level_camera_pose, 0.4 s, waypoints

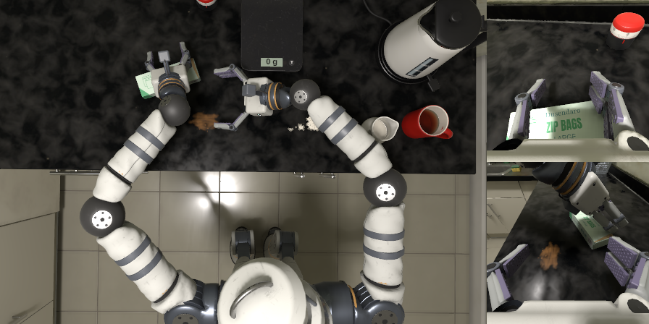R -53 878 172, -88 47 4, 5 1 100, 120. L -185 909 297, -20 64 74, 98 8 20, 75. Camera 959, 2 100 1, 100 -2 0
R487719293412547504505501600120 L454727324480564574598508520075

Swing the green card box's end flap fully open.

L456728317490564576600508506075
